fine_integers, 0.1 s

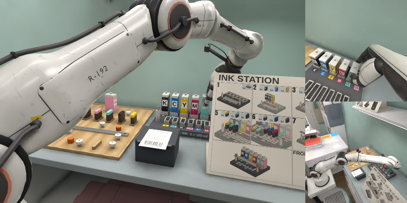R 808 -284 116, 2 32 -95, 100 -2 1, 27, tips 21 33 176, 21 99 178, 9 64 89, -14 61 79, -31 60 72. Base. Camera -72 -251 347, 93 23 -28, 24 -97 2
80819,-28420,11591,-20696,-20248,-3545,2730,2058,3273,17646,2105,9896,17821,899,6372,8945,-1434,6070,7916,-3113,5952,7200,0,0,0

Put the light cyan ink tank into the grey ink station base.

80833,-28479,10968,-20715,-20251,-3567,1223,2221,4343,17454,2240,8814,17622,900,6381,8948,-1487,6046,7902,-3028,5889,7229,14,-15,0
